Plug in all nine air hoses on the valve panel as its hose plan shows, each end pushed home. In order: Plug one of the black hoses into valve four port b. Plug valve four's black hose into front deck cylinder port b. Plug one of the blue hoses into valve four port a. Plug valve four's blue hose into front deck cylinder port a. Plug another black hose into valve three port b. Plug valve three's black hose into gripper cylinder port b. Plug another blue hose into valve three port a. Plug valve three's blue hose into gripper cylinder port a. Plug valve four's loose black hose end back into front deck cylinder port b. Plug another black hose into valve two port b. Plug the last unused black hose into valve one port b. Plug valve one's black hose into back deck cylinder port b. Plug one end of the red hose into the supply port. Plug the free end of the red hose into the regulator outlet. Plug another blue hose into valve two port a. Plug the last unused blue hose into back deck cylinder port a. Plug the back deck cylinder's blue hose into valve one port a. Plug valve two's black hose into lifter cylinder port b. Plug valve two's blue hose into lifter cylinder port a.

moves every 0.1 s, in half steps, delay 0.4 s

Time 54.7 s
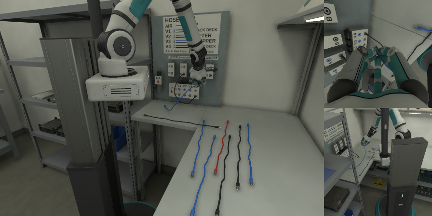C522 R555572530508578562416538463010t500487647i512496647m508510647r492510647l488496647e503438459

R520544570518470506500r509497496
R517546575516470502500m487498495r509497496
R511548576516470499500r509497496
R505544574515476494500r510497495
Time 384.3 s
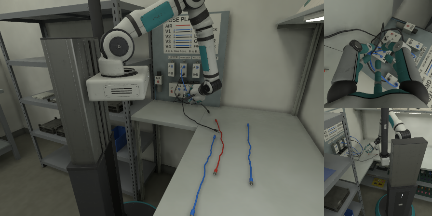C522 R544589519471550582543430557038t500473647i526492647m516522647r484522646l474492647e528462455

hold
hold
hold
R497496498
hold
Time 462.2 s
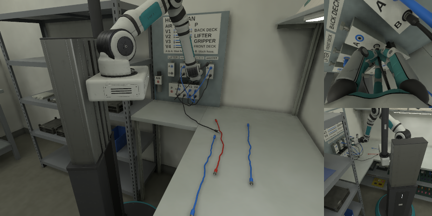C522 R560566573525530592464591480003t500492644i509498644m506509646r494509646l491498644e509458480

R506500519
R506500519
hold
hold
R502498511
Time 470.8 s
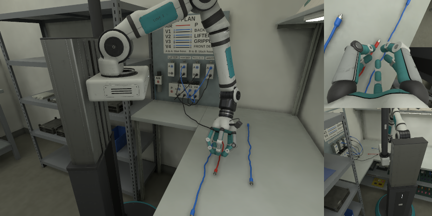C522 R556617402474584452427517567029t500477646i521494645m513518645r487519645l478493645e537469431

R498516496
R497510498t500502500i498500500m499498500r501498500l501501500
R498506499t500502499i496501498m498497498r503497498l503501498
R500504500t500505498i492502497m495493497r505494497l507502497
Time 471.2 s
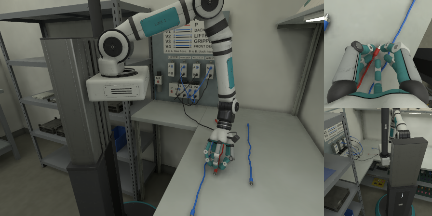C522 R554625398475585453428517568033t500476647i523493647m514520647r486520647l477492647e539475427

R500504503t500506497i491503496m495493496r505493496l508503496
R500504503t500504499i495502498m497496498r503496498l505502499
R500504503t500503499i496501498m498497498r502496498l504501499
Rt500498502i504499503m502503503r498502503l496499503
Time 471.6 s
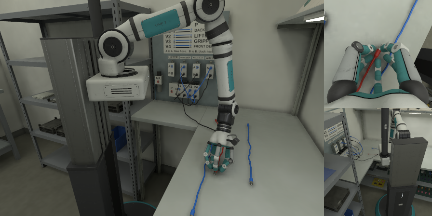C522 R554627398475585453428517568028t500477646i521493646m513518646r488517646l479493645e540476427

R499500502t500500502i502500503m501501503r499500503l499500503
Rt500501502
R498500499t500503501i498501501m499498501r500498502l500501502
Rt500504500i496501500m498497500r500498501l501502501
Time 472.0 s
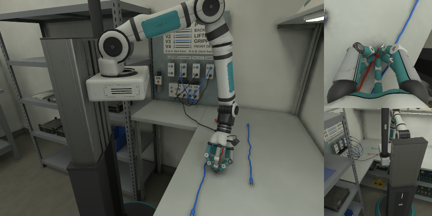C522 R555628399475585453428517568017t500482644i515495643m509513643r492513644l485494643e540477428

Rt500505500i496501500m497497500r500498501l502502501
Rt500502499i497501499m498498499r500498499l501502500
Rt500505497i492502496m495494496r503493496l506503497
Rt500505497i492503496m495494496r504492496l507504496
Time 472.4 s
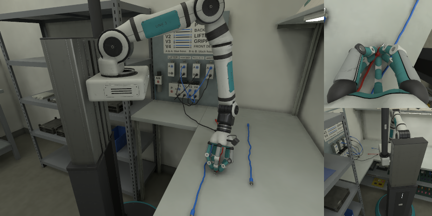C522 R555628399475585453428517568015t500484647i516495646m510513646r493512646l486494646e540477428

R497498498
R498496499t500503499m497496498l505503497
R500492500
R499486502
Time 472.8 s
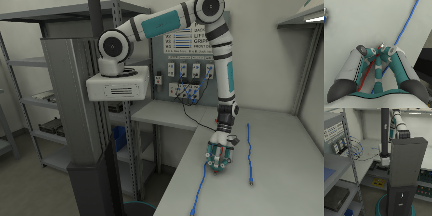C522 R555628399475585453428517568008t500488645i512496645m507510645r494511646l488495645e540477428

R499474504t500497501i502499501m501503501r498500500l498501501
R502462507t500501500i498501499m499499499r501496498l502503499
R506450509t500504498i493502496m496495496r504492495l507504496
R506444509
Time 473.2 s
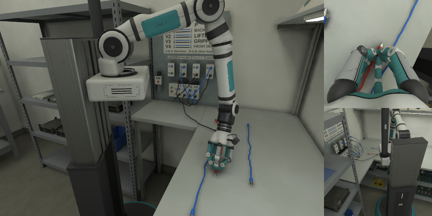C522 R555626400475585453428517568007t500488645i511497645m507509645r495510646l489494645e540476429

R504450508l507504496
R502460507t500502499i496502498m497496498r503493497l505504497
R500476503
R500490500r503493496
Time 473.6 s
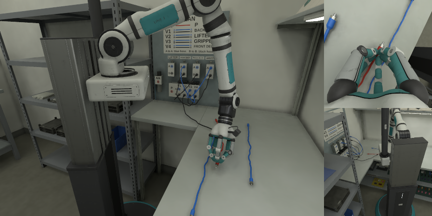C522 R556616402476585453428517567007t500489645i510497645m507509644r495510646l489494645e536467430

Rt500503499
Rt500498501i502499501m501502501r499499500l498501501
R498498499t500501500i498501499m498498499r502495498l503503499
Rt500504498i495502497m496496497r504492496l506504497
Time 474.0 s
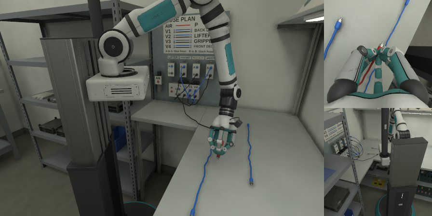C522 R557610403475585453428517568007t500488645i510497645m507509645r494510646l488494646e534463431

Ri493503496m495494496r505491494l508505495
Rt500499501i501500501m500501501r498500500l500502500
Rl499503501
Rr497500500
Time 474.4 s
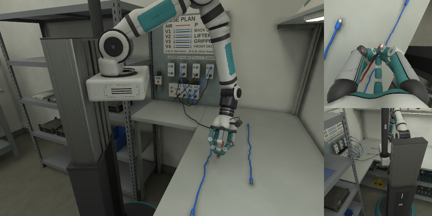C522 R557610403475585453428517568007t500488646i511496645m507509645r494510647l488494646e534463431

Rl501503500
Rr499497499l502503499
hold
Rr499496499l503503498
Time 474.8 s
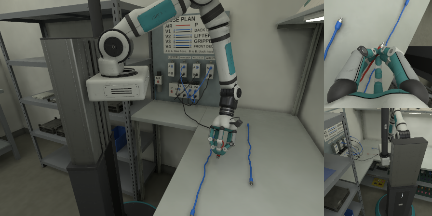C522 R557610403475585453428517568011t500487647i512496646m507510646r492512647l486495648e534463431

R499492502502504497500
R501480506503510492500
R501468508504516488500r499495498l504503498
R502458511506520485500
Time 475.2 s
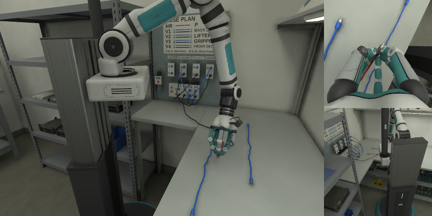C522 R557610403475585453428517568011t500487647i512496646m507511646r492512647l486496648e534463431

R505450514509524482500
R505448516508528479500r499495498l504503497
R505446516508530479500
R505444516510528477500r499494498l504503497
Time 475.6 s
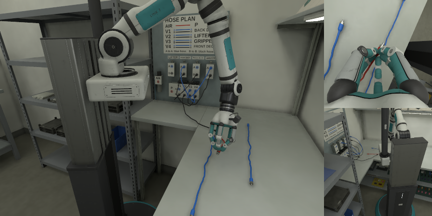C522 R558604406478588458438520576011t500487647i512496646m507511646r492512647l486496648e529456430

R505446516511528478500l505503497
R504446518510528480500l505504497
R504446518510528480500r499494498
R506446519511528478500
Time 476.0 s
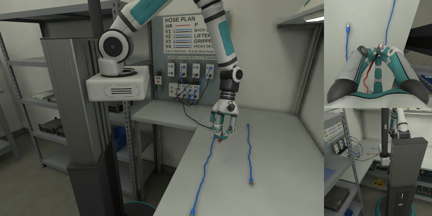C522 R560592410485594469459523588010t500487647i512496646m507510646r493512647l487495647e519444428

R504446518511528478500
R504446518511528478500
R502450521513528480500i501500500r499494498l505505497
R499452524514528481500r499493498l506505497
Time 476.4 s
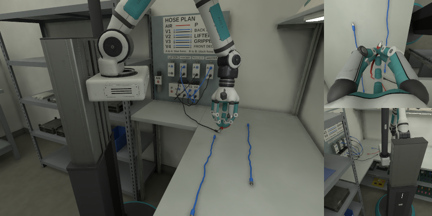C522 R561581415495598479483520597010t500487647i512496646m508510646r493511647l487495647e508434427

R499456529514528481500
R497460530514528481500r498493498
R494462535516528482500
R491466538518528483500i500500501
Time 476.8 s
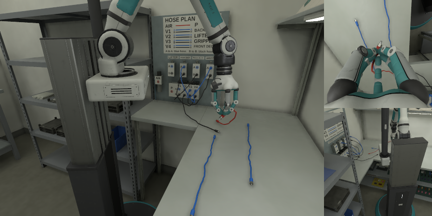C522 R562569420508599488508512599010t500487647i513496646m508510646r493511647l487495647e495427427

R488472543519528484500l506506496
R486476549520528487500
R481482558521528488500i499500500
R477490565523528490500
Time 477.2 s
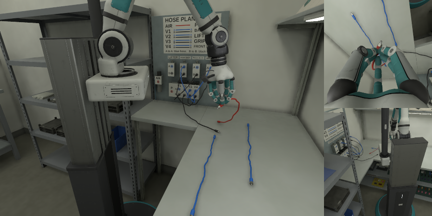C522 R562561429520598496530498595010t500487647i513496647m508510646r493511647l487495647e484422428

R471502576524526495500r497493498
R466512587524526498500i499501499l506506495
R462518591523526500500
R460522595523524502500
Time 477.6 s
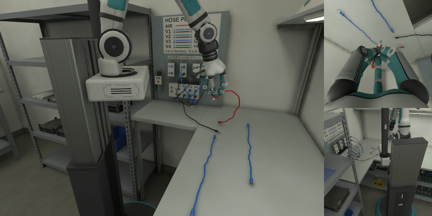C522 R558558442529596506549480585010t500487647i513496647m508510646r493511647l487495647e475420429

R458524596522522504500l507507495
R458522596519522504500
R457522598516522505500
R457522598516520505500
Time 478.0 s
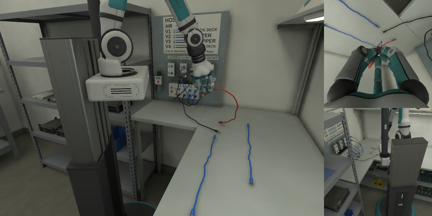C522 R550562463531594516565467568009t500487647i512496647m508510646r493510647l487495647e475420433

R461518593515518504500l508507495
R465514584512516504500
R466512579512516504500i499500499
R463514587512520504500l508508495
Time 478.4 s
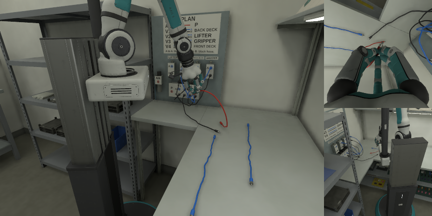C522 R541568484532592522576461552009t500487647i512496647m508510646r493510647l487495647e479422442

R460518597513522502500
R459520599513522502500i499500500
R457522598513524502500i500500501r497494497
R458522596514526501500l509508494
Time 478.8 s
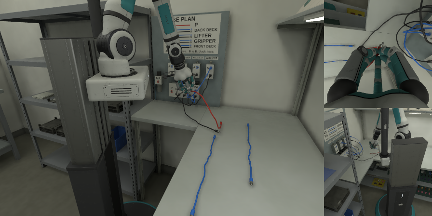C522 R534572500532591526583460538009t500487647i512496646m508510646r493510647l487495647e480424449

R458522596516526502500
R458522596517528500500
R460522595517530500500i500500499r496493498
R461522593519530502500
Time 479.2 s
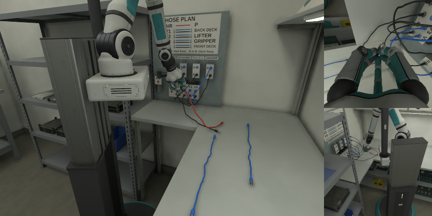C522 R524578525537589528589458515010t500487647i512496647m508511646r493511646l487496647e479431467

R462522591519530502500i499500499r496492498
R464520585519530502500
R466520582522532501500
R470522580522532501500
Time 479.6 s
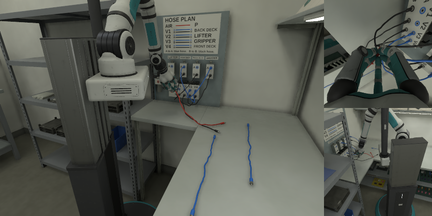C522 R515583546543585530590459488010t500487647i513496647m508511646r493511646l487497647e474439482

R474524578520530503500r496492499
R480528577520528503500r495492499l509506494
R490532574520526503500
R510538567519522502500
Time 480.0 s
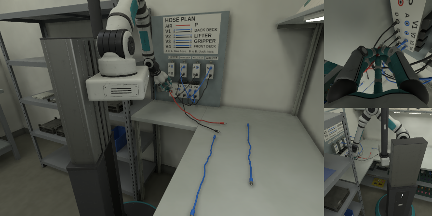C522 R507589565550581531584464460010t500487647i512496646m508510646r493511646l487497647e468450494

R527540555517516500500
R530532540513508500500l510507494
R524520525507502500500
R515510516i499501500
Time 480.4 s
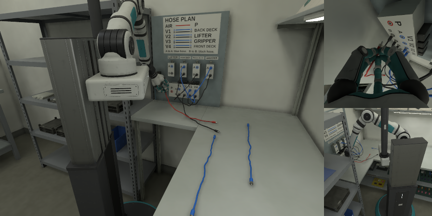C522 R505595581554578531576472441009t500487647i512496646m508510646r493510647l487496647e465460502

R509502512r494493498
hold
R502498501r494494498l510507493
hold
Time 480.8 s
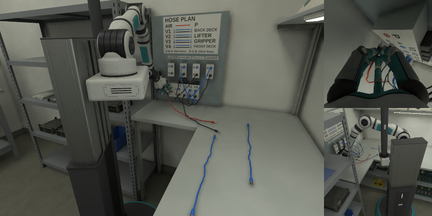C522 R510602590555576534572477435009t500487647i512496647m508510646r493510647l487496647e467472508

Ri500500499
Ri500500499
Ri501500500r494493499
Ri500500501
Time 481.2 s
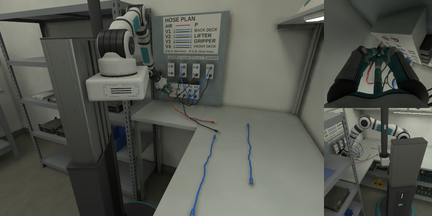C522 R511602591555576534572477435009t500487647i512496647m508510646r493510646l487496647e468473508

hold
Ri499500500r493493499l511507493
R501498498504504498500
R505502504509512494500
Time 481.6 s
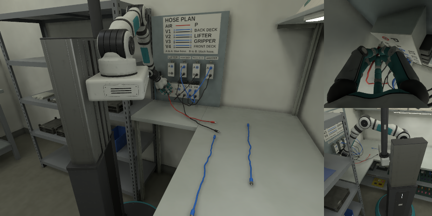C522 R511602591555576534572477435009t500487647i513496646m508510646r493510646l487496647e468473508

R507504508512514494500
R506502505
R505498504503502500500l511506493
R503498502
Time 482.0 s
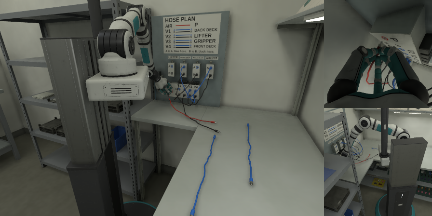C522 R512602592558574534569478431009t500487647i512496647m508510646r493510646l487496647e467474509

R503498502
R503498502
R502498504l512506492
hold
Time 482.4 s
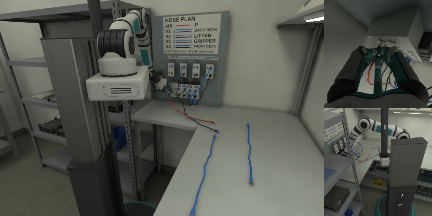C522 R513603593560572534566479428009t500487647i512496647m508510646r493510646l487496647e467476510

hold
R503498500505496496500l513506492
R501498498510492493500
R501498496516486492500l514506492
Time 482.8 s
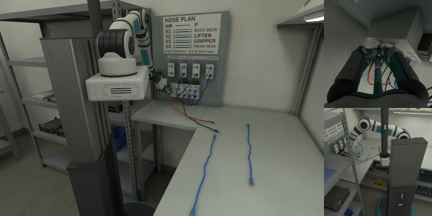C522 R513603594560572534566479428010t500487647i512496646m507511646r492510647l486496647e467477510

R501496496521482488500
R500496497522480487500l514506491
R497496498525478486500l515505491
R498496499525478486500r495493498
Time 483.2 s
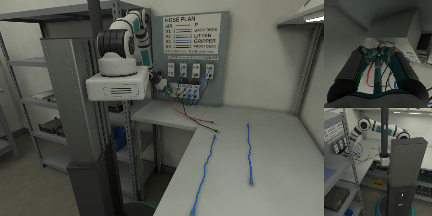C522 R513603594561567543570481431010t500487647i512496647m507511646r492511647l486496647e468476510

R498498499525478486500
R500498500525478486500r499494498l510503494
R499502494524480488500r503499499l494498504
R498500493520482490500r504502500l489496507
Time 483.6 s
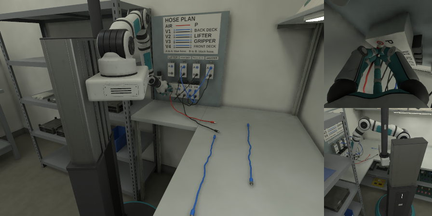C522 R513602593558553562578485439011t500487647i512496647m507511646r489511648l490498645e469477510

R498500493516486492500
R499498494509492494500l491497505
R500498497r504500499
Rr504500499
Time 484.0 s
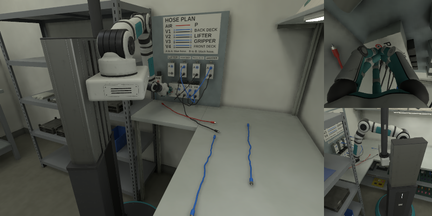C522 R512602594553537577585488448012t500486647i512496647m507511646r486507647l498500641e472482511

Rr504500499
hold
hold
R501498498
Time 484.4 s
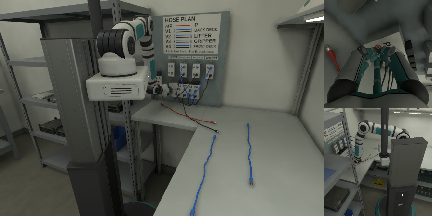C522 R512602593550531581587488452012t500486647i512496647m507511646r490511647l490496646e474485511

hold
R501498498
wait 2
R498496496496504502500t500499499i502500500m501501500r499501500l498499500
R496496492489508504500t500496499i505499500m503504500r497504500l494498500
R492496491484514508500t500492500i508497500m505507500r495506500l491497500
R490494490479518512500t500490500i510496500m507509500r494509500l489497501
